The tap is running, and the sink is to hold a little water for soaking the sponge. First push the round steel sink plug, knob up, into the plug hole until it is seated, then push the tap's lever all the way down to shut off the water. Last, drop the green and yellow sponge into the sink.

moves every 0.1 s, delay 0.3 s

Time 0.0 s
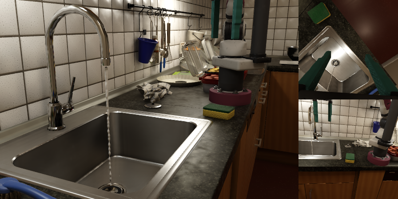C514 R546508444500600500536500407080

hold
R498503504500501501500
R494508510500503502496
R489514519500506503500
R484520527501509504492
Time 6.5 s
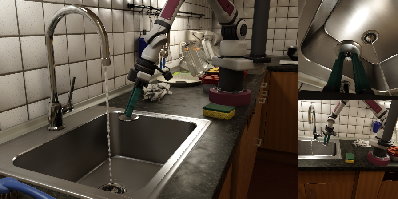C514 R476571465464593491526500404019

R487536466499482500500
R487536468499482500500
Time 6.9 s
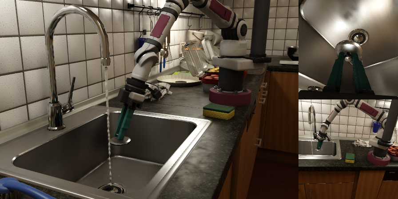C514 R471586449468593481551500414019

R494520485500491501500
R496513492500494501500
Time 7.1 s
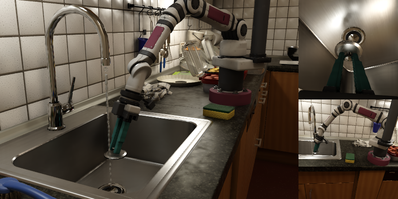C514 R469593443471593477561500421019

R498506497
R499502499
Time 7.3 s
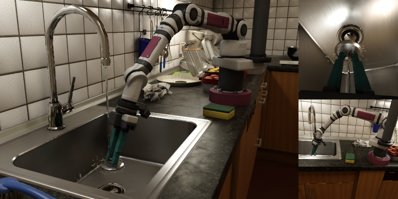C514 R467597439472593475567500425019

hold
hold
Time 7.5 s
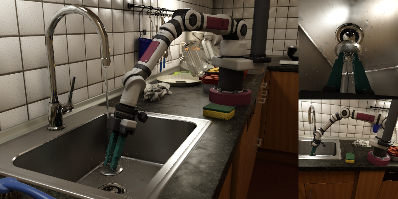C514 R467599438472593474569500427019

R500501501
R500507500
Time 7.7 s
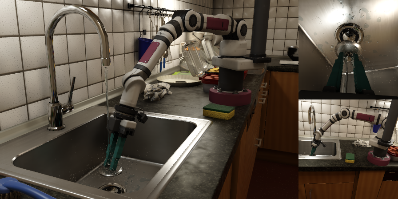C514 R467599438472593474568500427019

R500514500
R500521500
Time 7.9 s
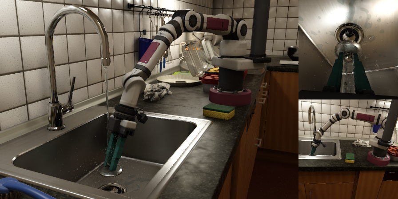C514 R467599438472593474568500427019

R501525500
R501523500
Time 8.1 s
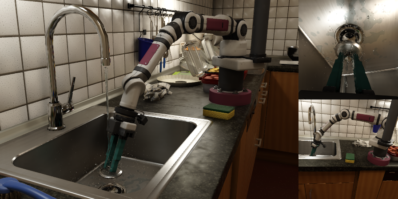C514 R467602438473593475568500427019

R500518500
R500514500
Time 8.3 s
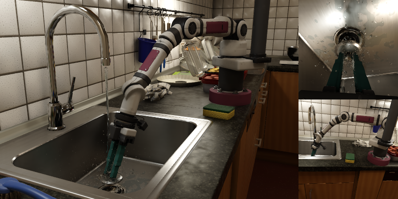C514 R467608438473593475568500427019

R500510500
R500508500
